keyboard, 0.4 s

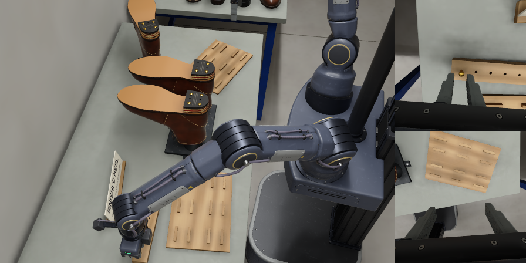R 133 896 1307, 0 100 0, 27 1 96, 82. L -177 1125 494, 0 100 0, 15 0 99, 20. Base. Camera 1189, -1 77 63, 100 1 0

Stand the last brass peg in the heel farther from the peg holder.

L> w2
